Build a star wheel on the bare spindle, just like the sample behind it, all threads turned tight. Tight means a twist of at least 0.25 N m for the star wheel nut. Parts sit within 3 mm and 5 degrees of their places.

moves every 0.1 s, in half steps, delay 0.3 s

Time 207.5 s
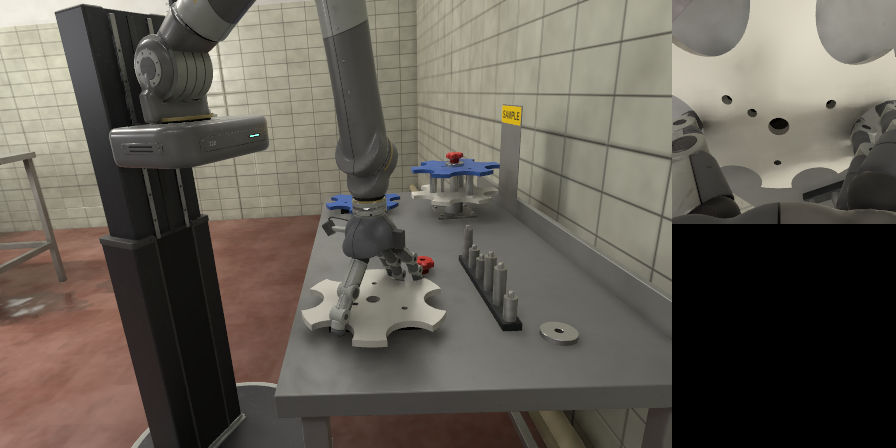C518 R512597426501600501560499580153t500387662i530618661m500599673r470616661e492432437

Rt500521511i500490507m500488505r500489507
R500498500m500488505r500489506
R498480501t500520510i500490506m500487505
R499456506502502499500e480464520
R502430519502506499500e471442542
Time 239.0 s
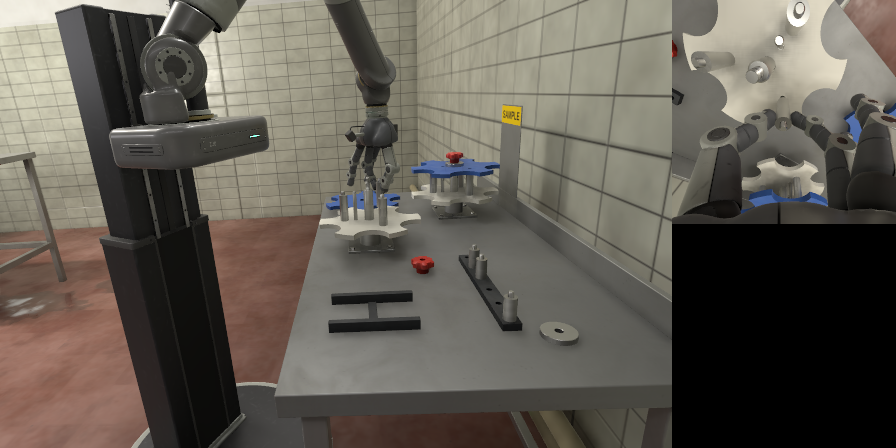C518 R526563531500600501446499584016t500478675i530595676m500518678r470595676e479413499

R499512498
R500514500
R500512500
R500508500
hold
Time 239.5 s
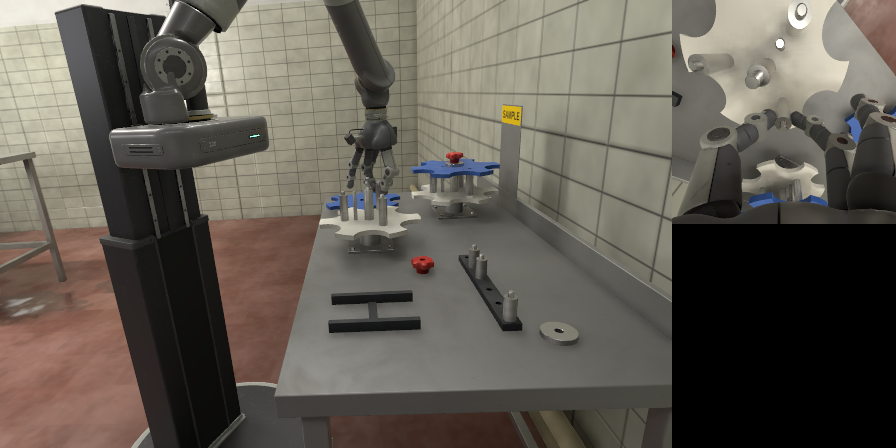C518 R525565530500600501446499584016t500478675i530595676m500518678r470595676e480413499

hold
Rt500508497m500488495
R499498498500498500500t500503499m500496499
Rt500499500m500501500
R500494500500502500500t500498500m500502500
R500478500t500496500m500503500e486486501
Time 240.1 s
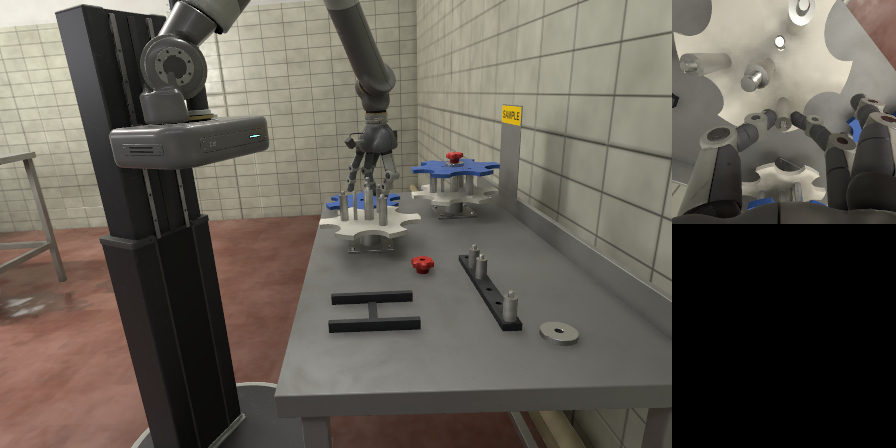C518 R526567530500600501446499584017t500478675i530595676m500518678r470595676e482415500

R498458501t500496500m500504500e474476495
R496444508t500492500i500514493m500508500r500514493e467472490
R498442517t500495500i500517491r500520489e468474494
R497466540i500517490r500520488e481490512
R495496566i500516489r500516489e498510531
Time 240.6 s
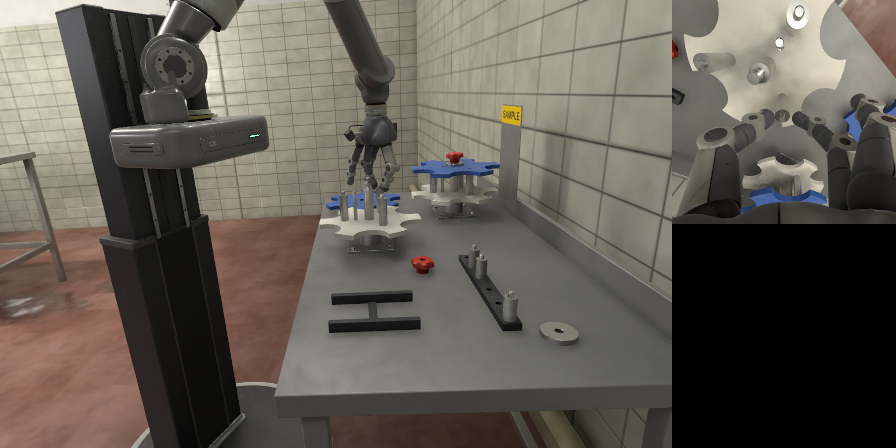C518 R525561531500600501446499584025t500474675i530595676m500522678r470595676e478412499

R493520588500504503500i500513490r500511491e511526552
R493532600501510502500i500510492r500507494
R491540607500512500500r500503497
R490540610502512499500r500505496
R490538610502512499500
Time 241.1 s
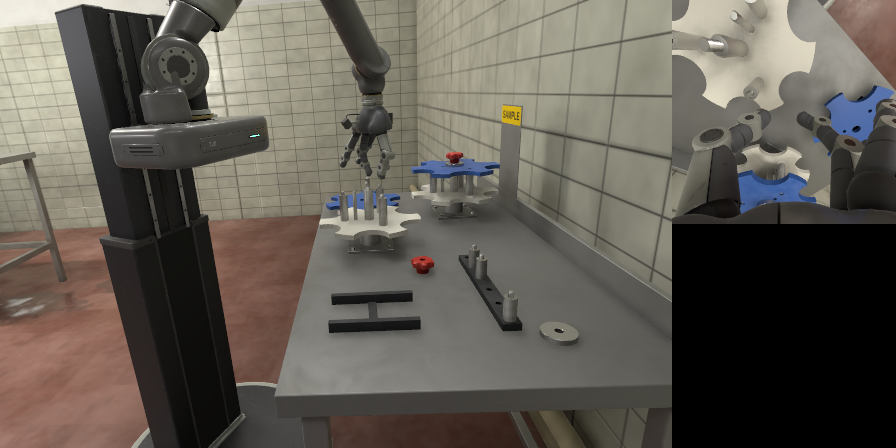C518 R524558550499600501449498586035t500470675i530622659m500528678r470620661e476413508

R492538609502512499500
R491540607503512500500r500501499
R492540609503512500500
R492538609502512499500
R492538606502512499500
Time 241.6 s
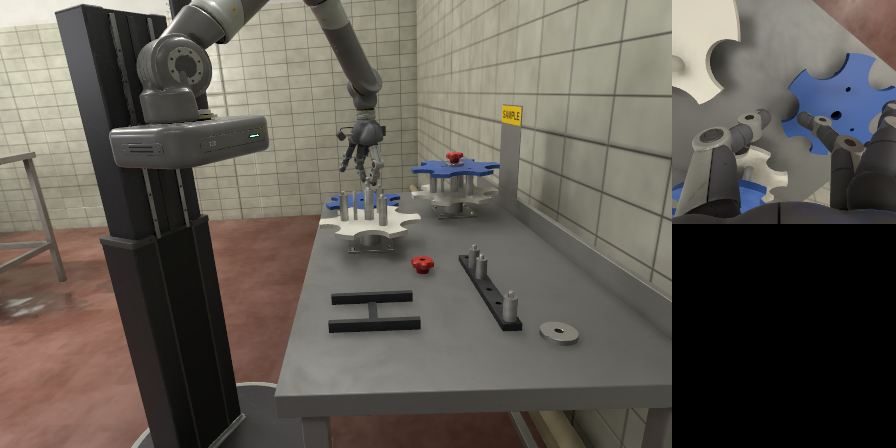C518 R521568577499600501459499591035t500470675i530624657m500528678r470625657e477424524

R492542599503510500500e490572560
R494544582503508500500
R497542552
R498536524
R500522507
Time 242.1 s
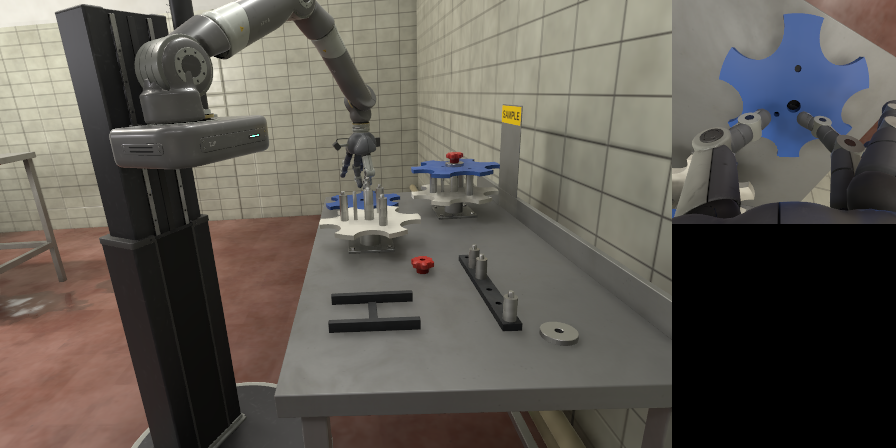C518 R518580606498600502469498595035t500470675i530624657m500528678r470624657e476444543

hold
hold
R500498497502500499500
hold
hold
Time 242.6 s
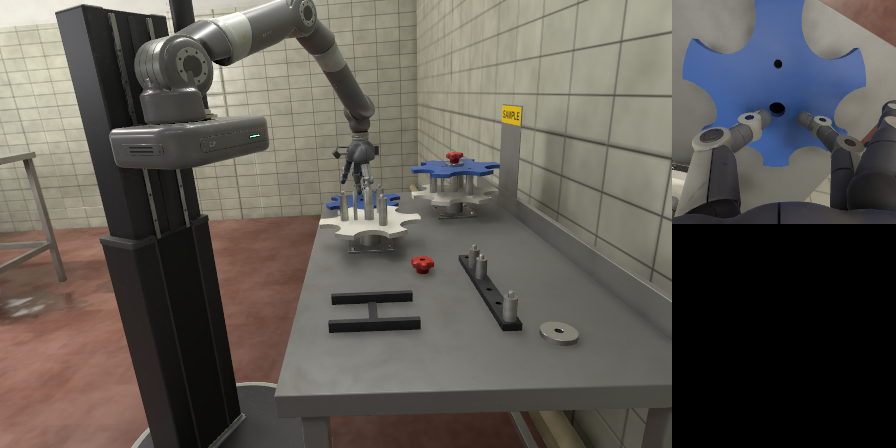C518 R518586611499600502470497595035t500470675i530624657m500528678r470624657e476453548

Rt500499500m500501500
Rt500486504m500514503
Rt500456503i500498501m500544502r500498501
Rt500432493m500560496r500495502
Rt500431483i500498501m500565486
Rt500446477i500497501m500544485r500497501
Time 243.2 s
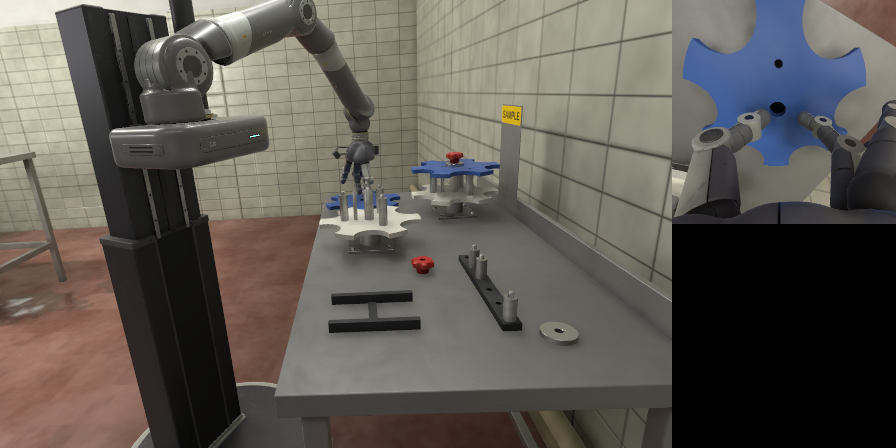C518 R518586611499600503470497595041t500467676i530624657m500531679r470624657e476452547

Rt500468481i500497501m500531484
Rm500517489
hold
Rt500495496
hold
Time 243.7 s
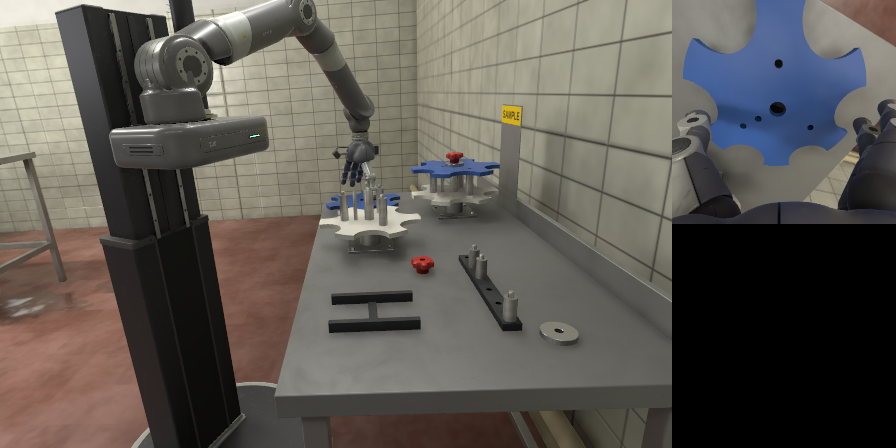C518 R518586611499600503470497595153t500388662i530619660m500608667r470619660e476452547

hold
R500510500
R497526500
R496538498
R497544500
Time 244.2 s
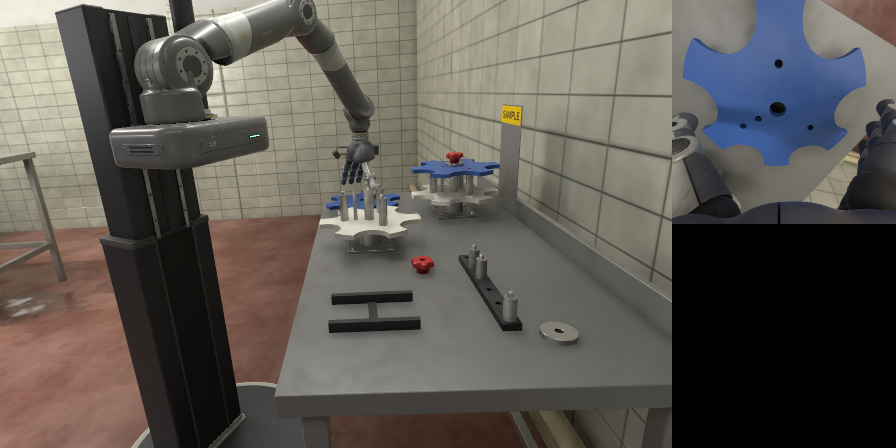C518 R518586611499600503470497595153t500381656i530619660m500618660r470619660e476453548

R499540498
R500530500t500501501i500499501m500499501r500499501
R500516500t500509508i500490506m500490506r500489506
Rt500512510i500487508m500487508r500487508
Rt500512511i500488508m500488508r500488508
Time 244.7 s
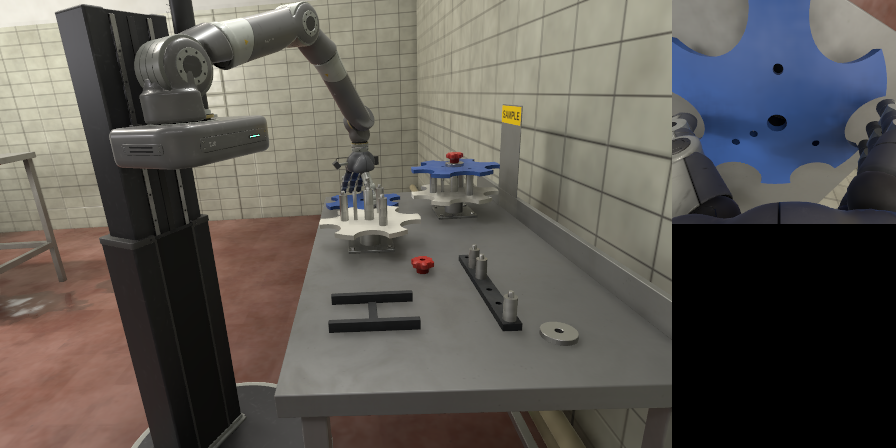C518 R517596611499600503470497595153t500380656i530619660m500618660r470619660e477459549

Rt500500499i500504498m500489508r500504498
Rt500506504i500500499m500499501r500499500
Rt500515508i500494502m500496501r500494503
R500498500t500522513i500487507m500493502r500487507
Rt500524513i500487508m500491504r500486508
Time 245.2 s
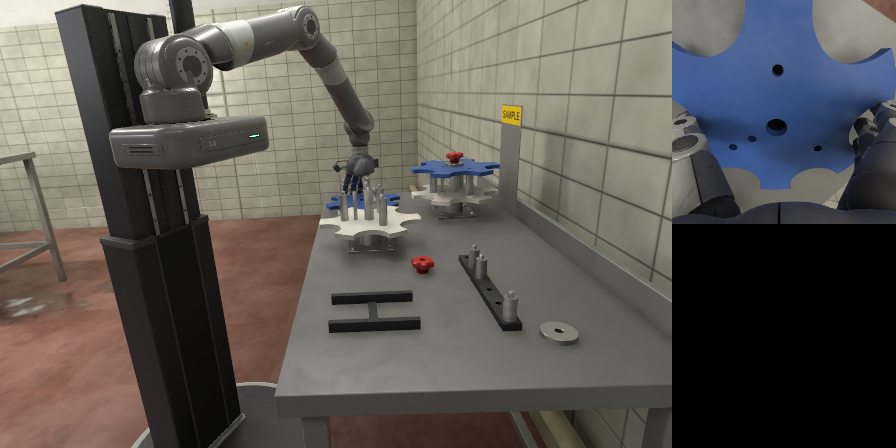C518 R517598611500600502470498595153t500384661i530613664m500605669r470613664e477461550

R500498500t500522512i500487508r500486508
Rt500520511i500486509r500485509
Ri500485508m500497501
hold
hold
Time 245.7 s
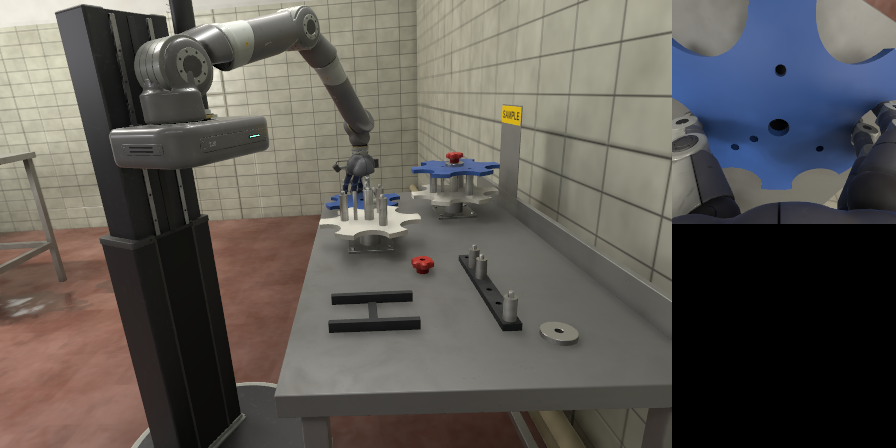C518 R517598611499600502470498595153t500389663i530613663m500596673r470613663e477461550

R499486496
R498466491501502502500
R500444477501512502500t500519510i500485509r500484508
R502428456500524500500
R501430442500536500500
R500442440498544501500
R500452440497546502500t500518510i500484509r500484509
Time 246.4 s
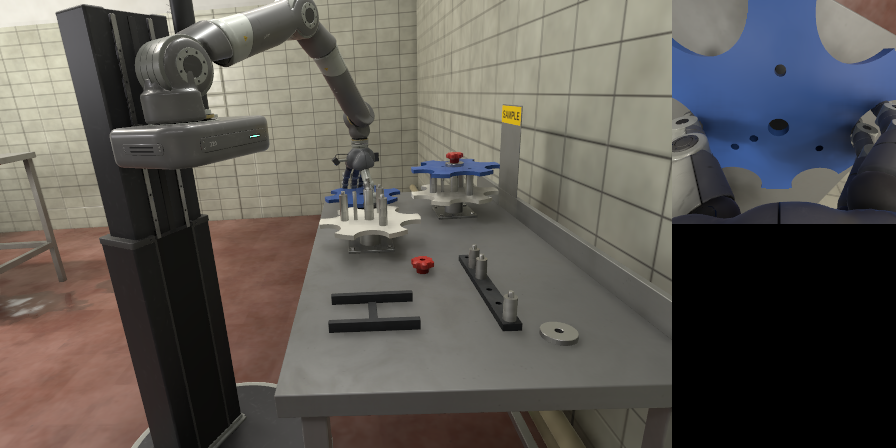C518 R517590607499600503476497597153t500389663i530613663m500596673r470613663e477454548

R500456440498546501500e477448482
R500458437497548500500e475450484
R499458438497546500500e478454481
R499460438498546501500t500517509i500484509e479456478
R499462438497546502500
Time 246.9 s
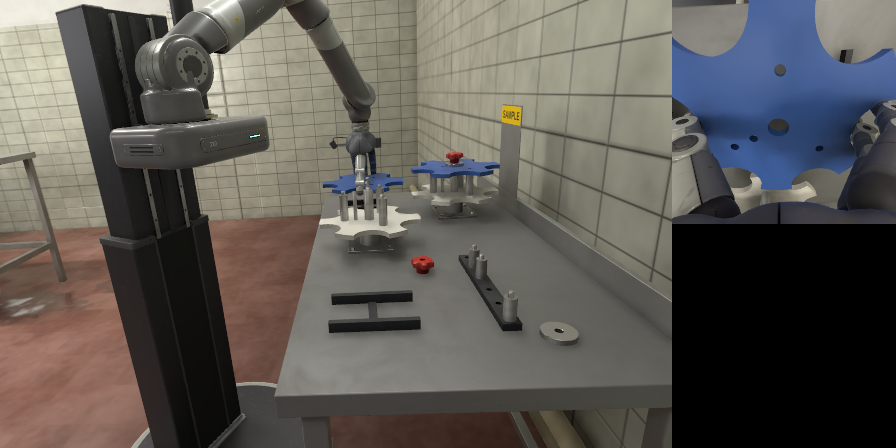C518 R518576590500600503518497598153t500389663i530613663m500596673r470613663e472436540

R500460437497546502500
R500458437498546501500
R499460436498546501500
R499460438498546501500
R499460438497546500500
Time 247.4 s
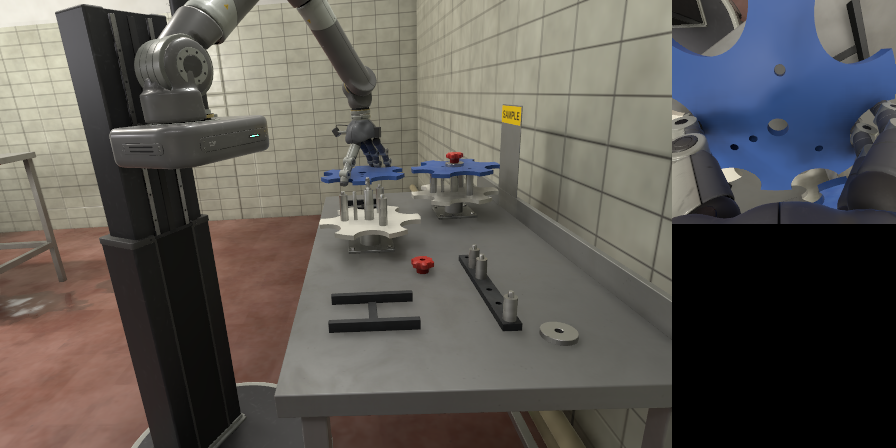C518 R518565573500600502560498580153t500388662i530612664m500596673r470612664e466423533

R500460437497546500500t500516509i500484508m500499500r500483509
R500460437498544501500
R499460438498544501500
R499460438498546501500
R499460438498546501500
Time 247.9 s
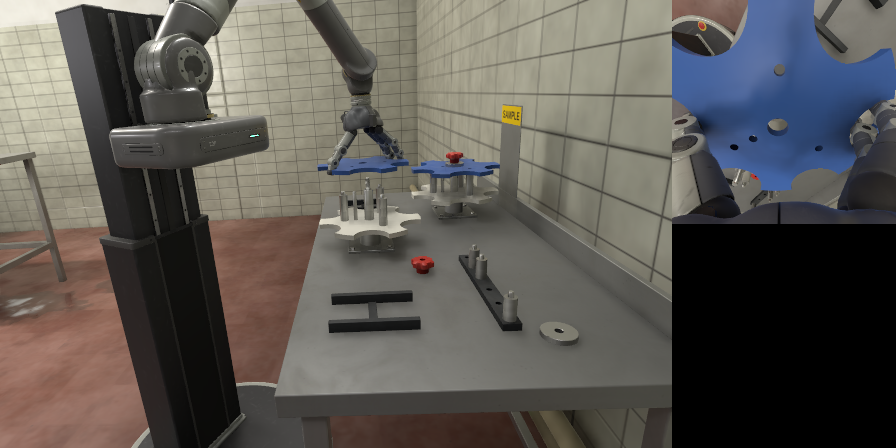C518 R518555556501600501589499545153t500388662i530612664m500595673r470612664e460413526

R500460437497546500500e473478480
R500462437497546500500e471478482
R499464438500546500500e478480477
R499468436500546500500
R500480430497546500500
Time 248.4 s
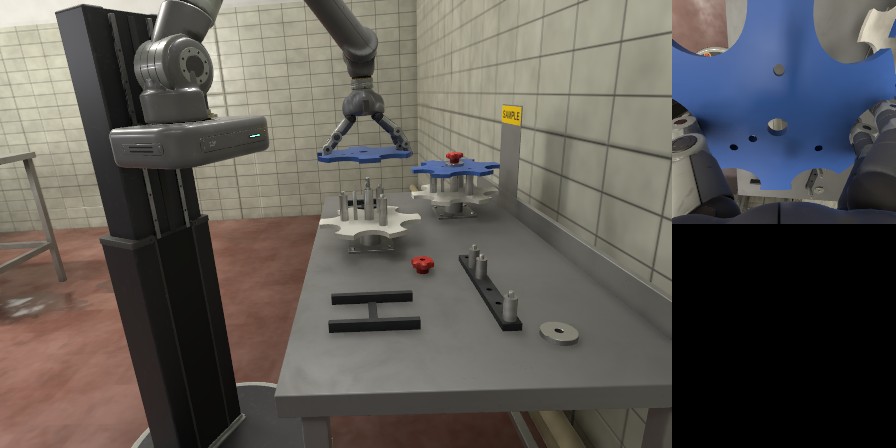C518 R518545539501600500600499502153t500388662i530611664m500595673r470612664e453405518

R500496430497544500500
R500526440500540500500
R501558454500534500500
R501574472498522501500
R500570490t500515509r500483509
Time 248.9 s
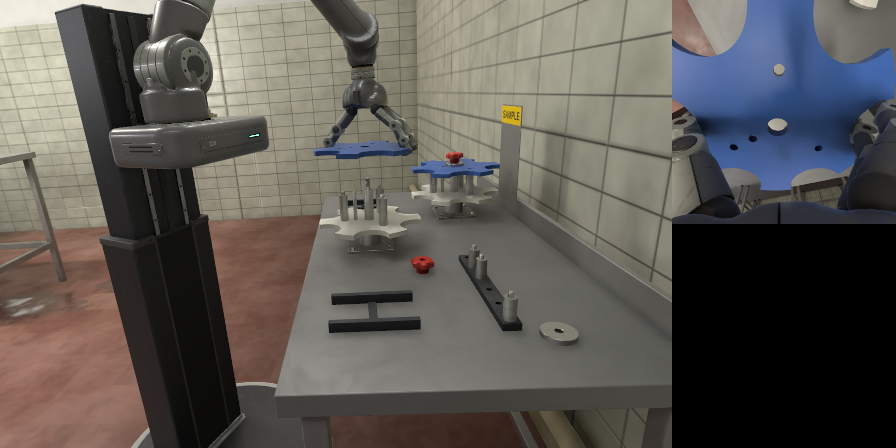C518 R519541521502600499591498458153t500388662i530611664m500595673r470612664e449400512

R498558497
R499544498500500497500
R499528498i500486508m500498501
hold
hold
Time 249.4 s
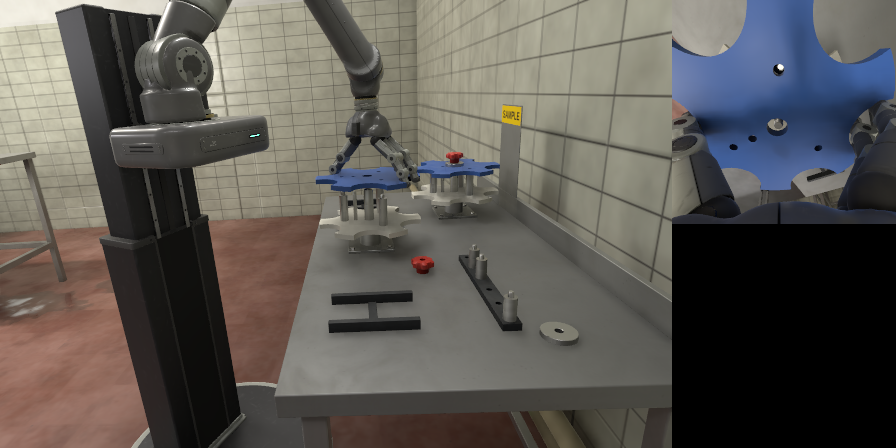C518 R519559515501600498584498446153t500387662i530611664m500595673r470611664e461408518

hold
hold
hold
hold
R502498499502500499500
R502502499
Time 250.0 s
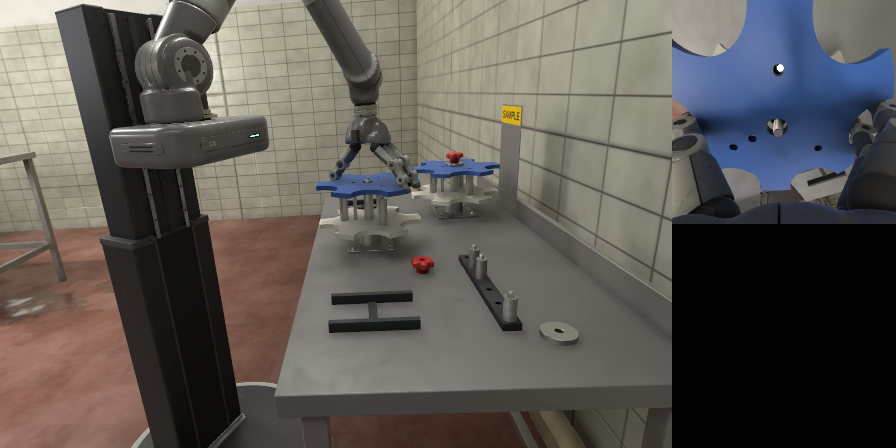C518 R519562515502600499584498446153t500387662i530611665m500594673r470611664e463410518

R500510497502500499500
R499516498
R500516500
R500514500
R499508498
hold
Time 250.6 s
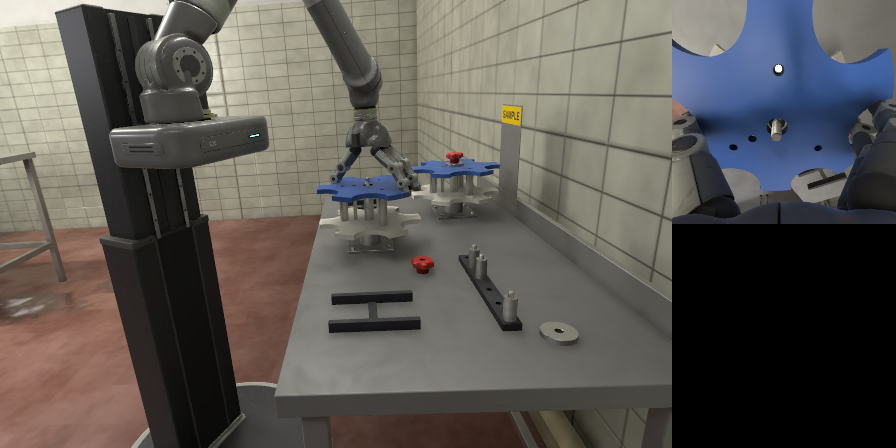C518 R519564515503600499584497446153t500387662i530611665m500594673r470611664e465411518

Rt500515509r500483509
hold
R498502501t500511507i500490506r500487507
Rt500504502i500497502m500499500r500496502
Rt500499499i500501499m500501500r500501499
Rt500498498i500502498m500503500r500502498
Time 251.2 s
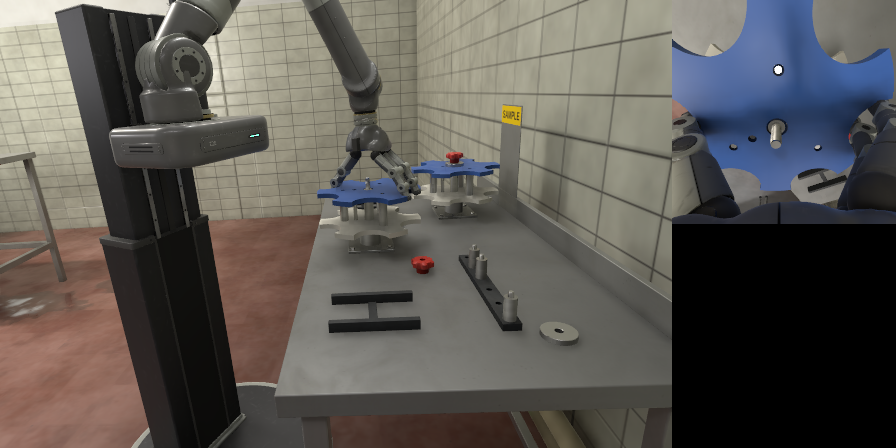C518 R519567515504600499584497446153t500387661i530611665m500594673r470611664e467412518

Rt500497497i500503498m500504500r500503498
R500498500t500496496i500504497m500504499r500505497
R500496500t500496496i500507496m500511494r500508496
R500486500m500515489r500507496
R500474500t500498499m500519487r500504498
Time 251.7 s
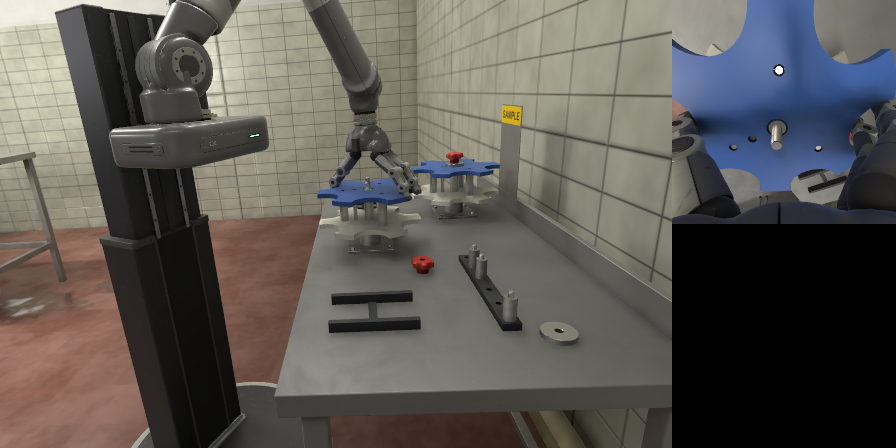C518 R519567515503600499584497446153t500384659i530614662m500598673r470613663e467412518

R499462498i500501500m500513492r500499501
R499456498i500499501m500507496r500498501e464480499
R500460500e467484500
R500472500e478488497
R502486499e490494497
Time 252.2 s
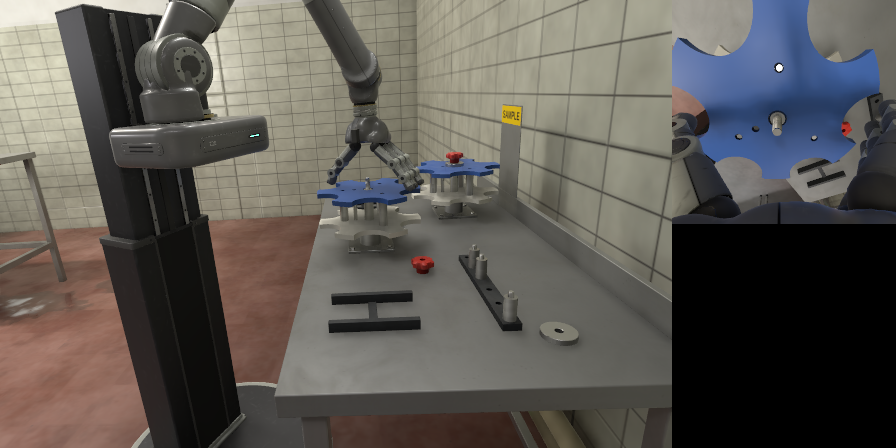C518 R519560515503600500584497446153t500380656i530620659m500618660r470620659e463409517

Re497498500
hold
hold
hold
Rt500501501m500498501
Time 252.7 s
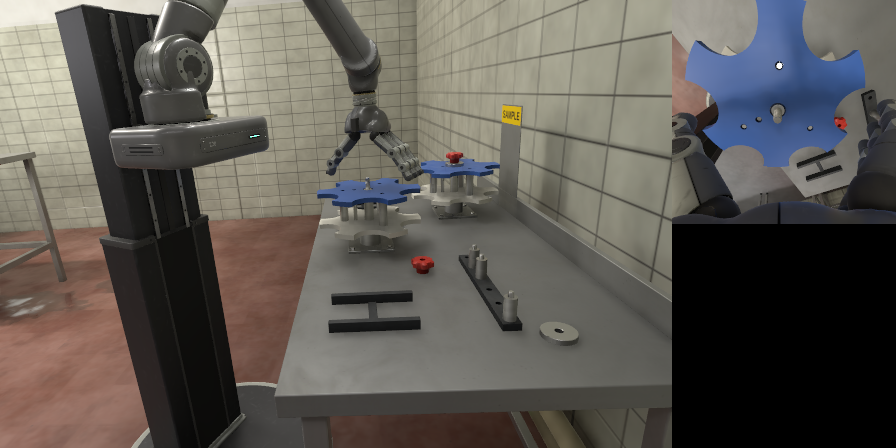C518 R519555515503600500584497446153t500380656i530619660m500619660r470618660e458406516

Rt500508506i500501499m500492506r500502499
Rt500517514i500502499m500482513r500501500
Rt500523518i500501501m500476516r500504498
Rt500523516i500504498m500479513r500501500
Rt500515509i500503498
Rr500501500
hold
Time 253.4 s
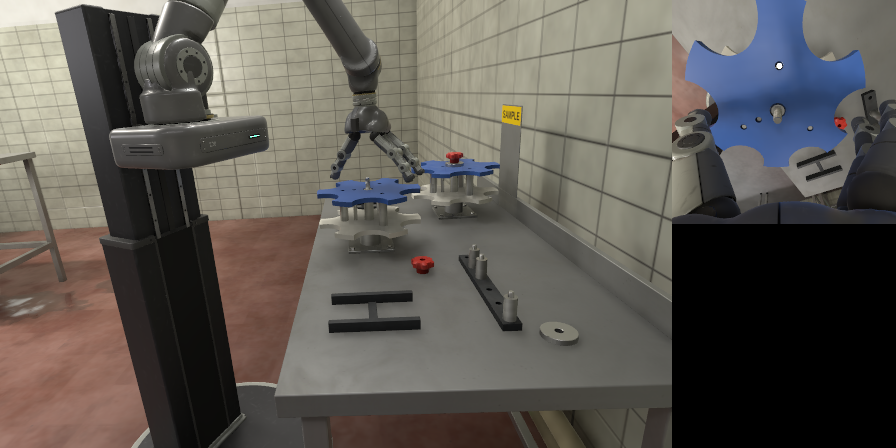C518 R519555515503600500584497446153t500395669i530622659m500600673r470622659e458406516

Rr500502499
R502490493t500509500m500491500r500502499
R508474484500498500500t500513500m500488500
R520470460500490500500t500512500m500489500
R537484427498480501500t500510499m500490499
R552502406498470501500t500508500m500490500
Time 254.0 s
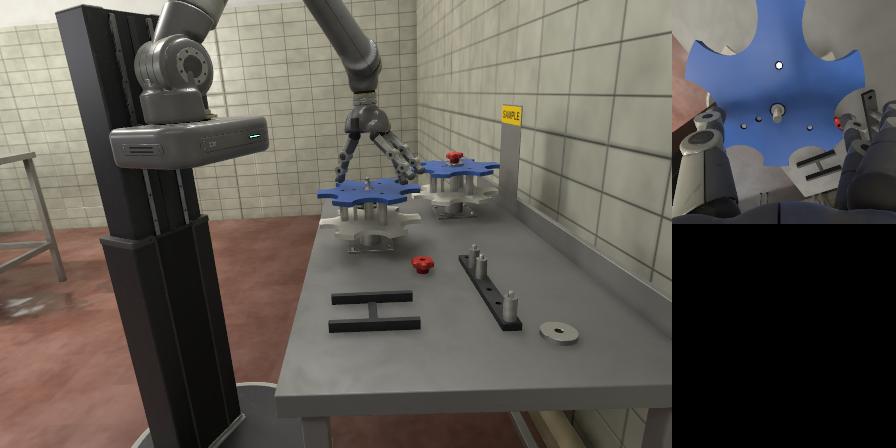C518 R519554515503600500584497446153t500409676i530624657m500588679r470624657e458406516

R556516398498462501500t500507500m500490500
R555524396498458501500t500506500m500489500
R555528393500456500500t500506500m500489500
R558530391500454500500t500507500m500489500
R560530390500454500500t500508500m500489500
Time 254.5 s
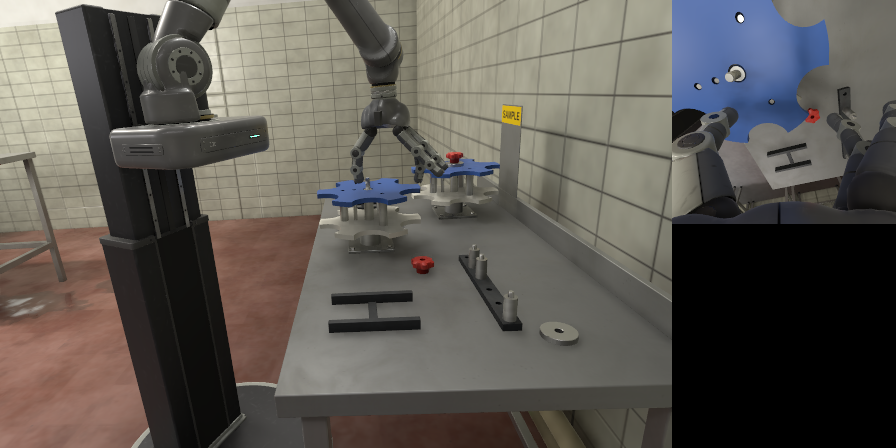C518 R530552495502600499594498467122t500425676i530624657m500570678r470623658e467406505

R558530391498454501500t500509500m500489500e561538434
R557528392499454498500t500509499m500489498e555540433
R557528392499454498500t500509500m500488493
R557528389499454498500t500509500m500488488
R558530391500454500500t500509500m500494493
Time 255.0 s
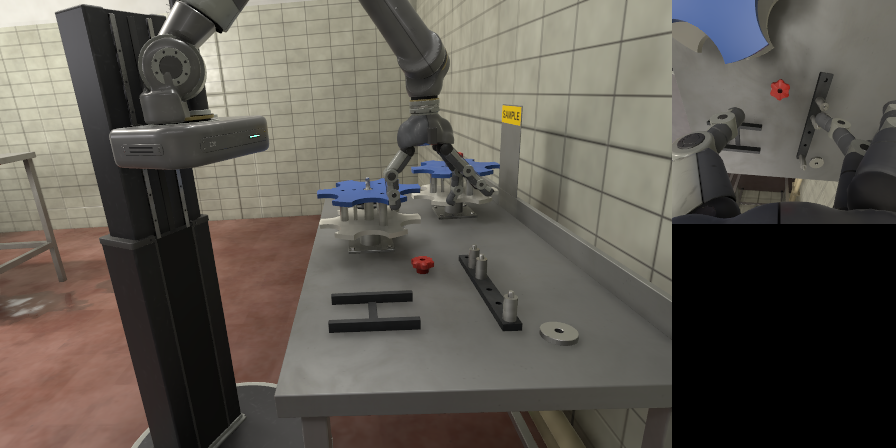C518 R546560466501600500599499510096t500435676i530624657m500553678r470623658e486415487

R558530391500454500500t500509500m500496493
R557530392500454500500t500511494m500498495
R557530392499454498500t500512489
R558532394499458498500t500511486
R556538395499466498500t500508497i500499501m500494497r500500499
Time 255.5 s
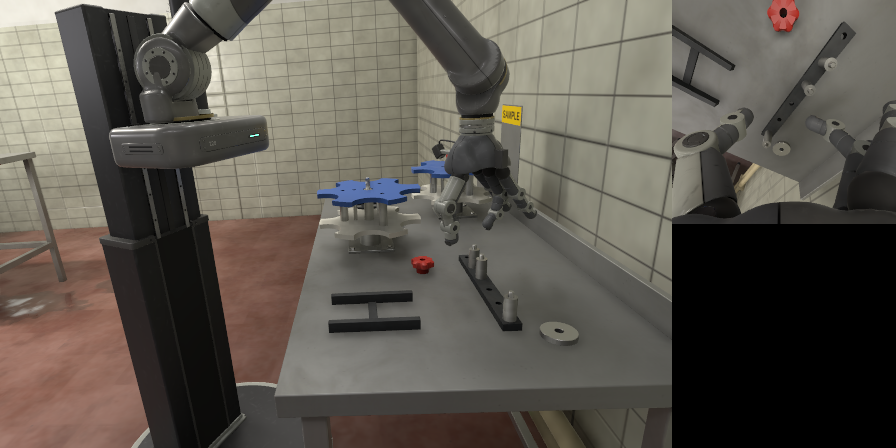C518 R563569436500600500585500552069t500447676i530624657m500539668r470623658e499430465

R552548403499476498500t500498502i500501500m500500499r500502498
R546562418500488497500t500500499m500501500r500502498
R533568440t500502497i500499501m500498500r500503497
R517560470499500498500t500507497i500495504m500490497r500499500
R508540491t500500497i500501499m500501500r500503497
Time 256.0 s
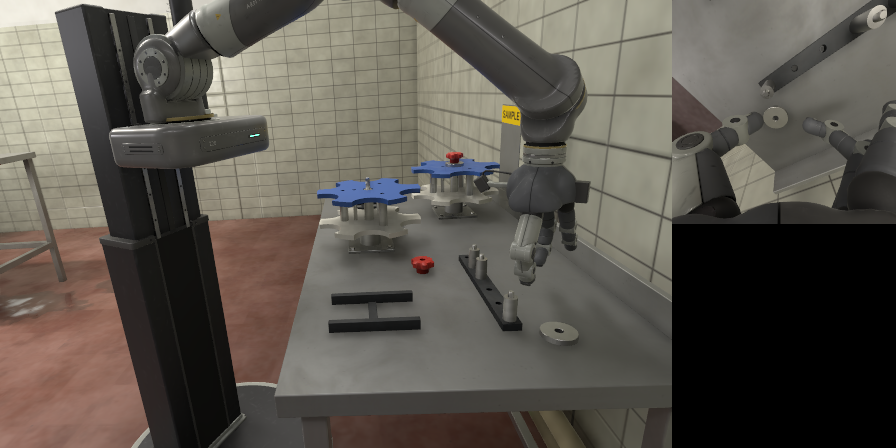C518 R580580405499600500561501580051t500460667i530625656m500534662r470621660e508460441

R503518500i500504496
R501504502t500497497i500505496m500507502r500505496
Rt500498499i500505496r500505496
Rr500505496
Ri500501499
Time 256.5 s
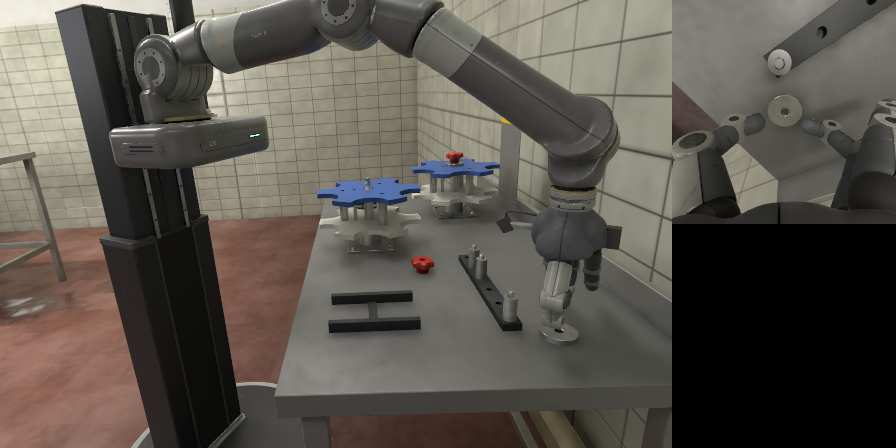C518 R583592399499600500560501580049t500463661i530621660m500534662r470619662e509472438

Ri500501499
hold
hold
R503512500
R504524499
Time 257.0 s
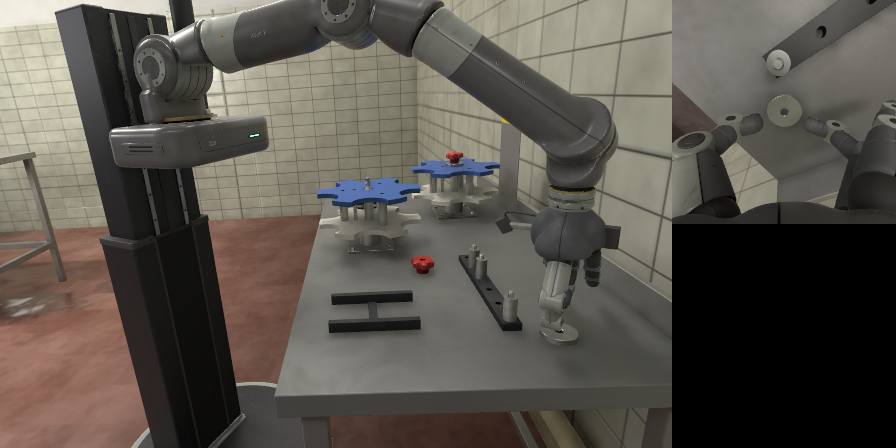C518 R584592399500600500560500580052t500461661i530623658m500536663r470624657e509471438

R503532500
R504530499
R501526502
R500518500
R500510500
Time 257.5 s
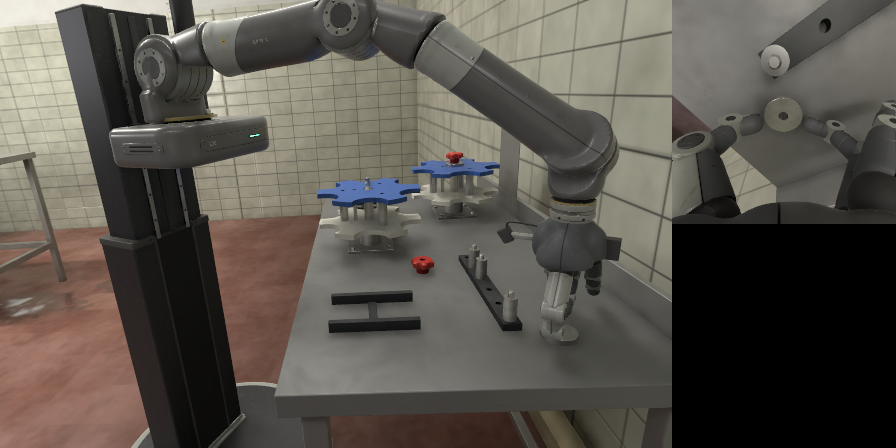C518 R584597399499600500560501580052t500461661i530623658m500536663r470624657e509476438

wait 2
Rt500501499m500496497
Rm500494498
Rt500505498i500500499r500498501
Ri500497502m500496500r500496504
Ri500497502r500494505
R500500500i500499500r500493506
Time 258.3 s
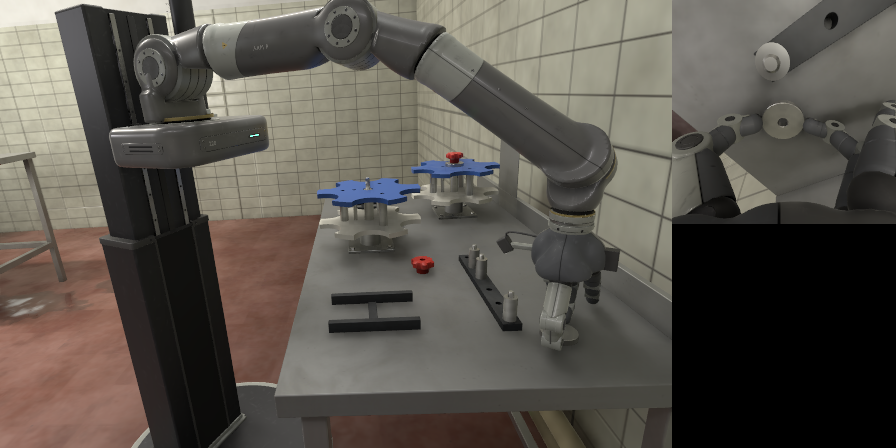C518 R584600399500600500560500580050t500461660i530623658m500534661r470624657e509480438

R500500500i500502498m500496499r500495504
R500500500r500496503
R500500500
R500500500
Ri500505496r500498501
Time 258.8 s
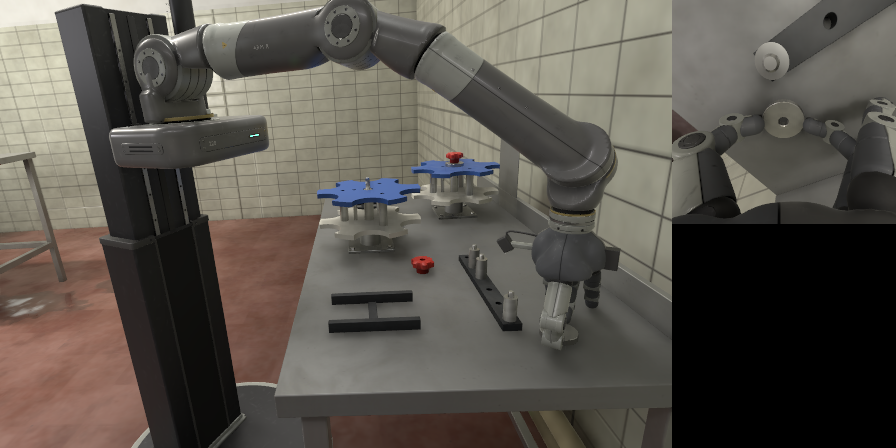C518 R585600399500600500560500580048t500463659i530614666m500534662r470617664e509480438

R500500500
hold
R500500500
hold
hold
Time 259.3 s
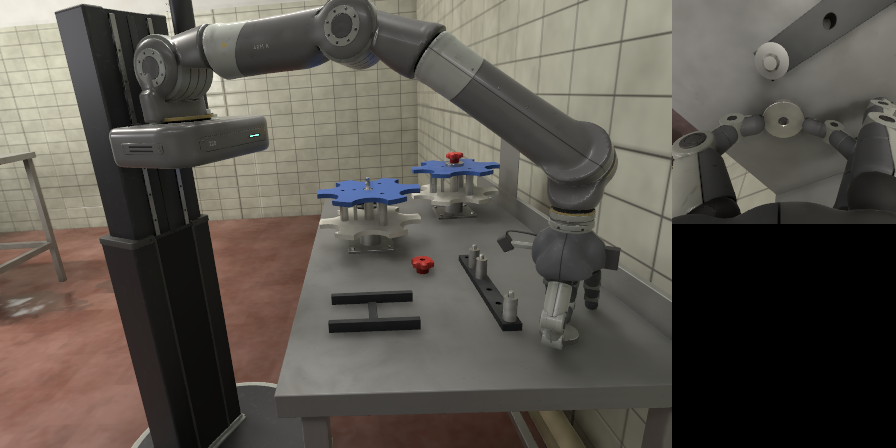C518 R585600399500600500560500580047t500464659i530614666m500534662r470613666e509480438

R500500500
R500498500
hold
Rt500502499m500497499
Rt500503499i500503498m500496499r500499501
Ri500502498m500495498r500497502
Rt500504499i500501499m500494498r500496503
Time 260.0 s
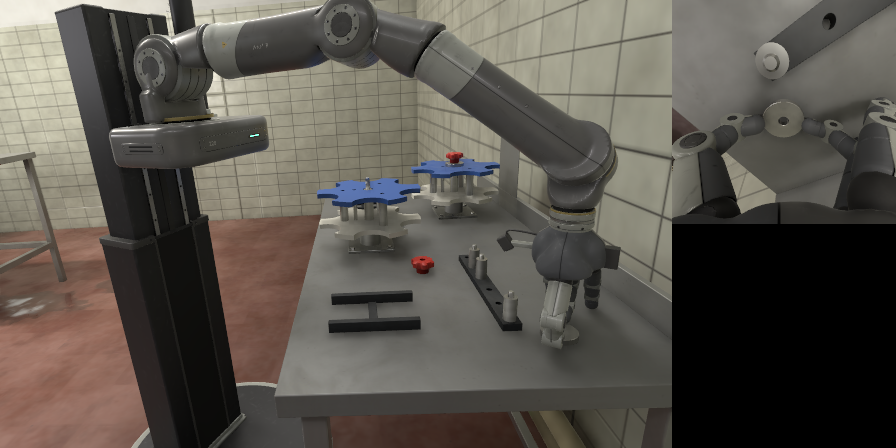C518 R585600399500600500560500580046t500464659i530615665m500533661r470613666e509479438

Rt500505498i500499501r500495503
R500498500t500507497i500495504m500491496r500495503
Rm500490495r500495503
Rt500508497i500497502m500489495r500495503
Rt500508496r500494503
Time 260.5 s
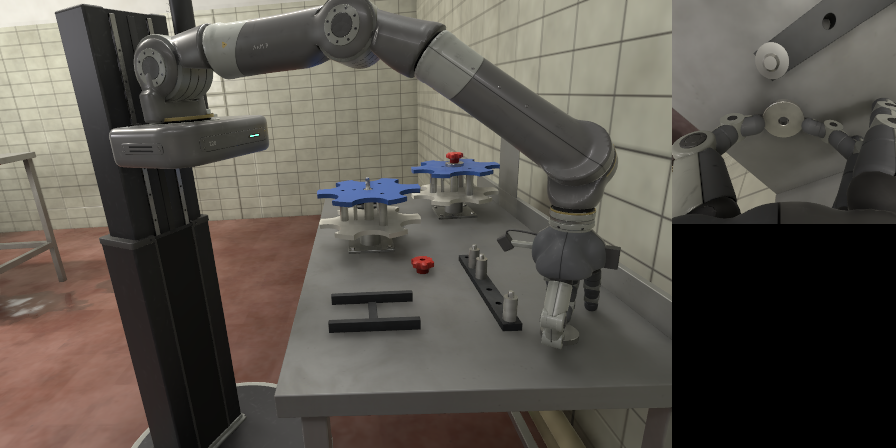C518 R585600399500600500560500580046t500464659i530616664m500533661r470609669e509479438

Rt500509496i500499500m500488494r500493504
R499498498i500496502m500487494r500493504
R499490498t500510496i500494504m500486494r500493504
R498478501i500492505r500492504e503482510
R494456509i500492505
